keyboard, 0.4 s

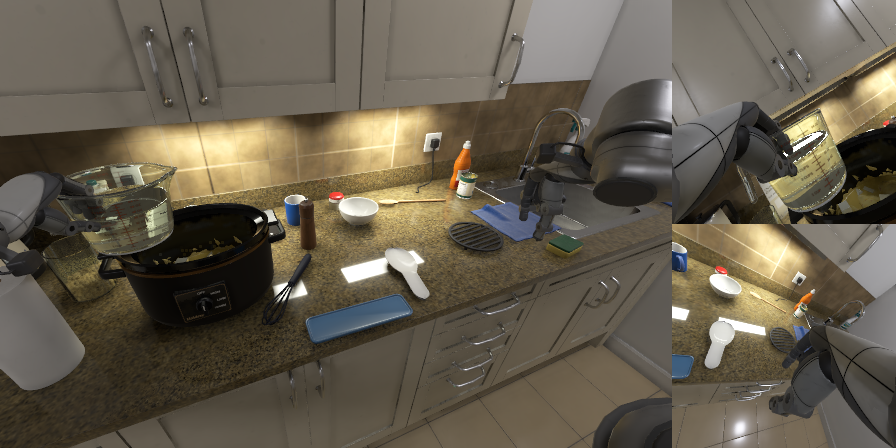R 367 284 461, 0 100 -1, 20 1 98, 31, tips 13 18 134, 16 84 135, 6 47 80, -11 43 71. L -416 248 429, 1 70 72, 9 71 -69, 8, tips 15 -30 136, 24 -58 132, 7 -52 134, -11 -62 130. Base. Camera 1496, 0 53 85, 100 0 0

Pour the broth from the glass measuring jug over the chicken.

R> a1 L> a27 r3 s7 k4 q3 j7 x8
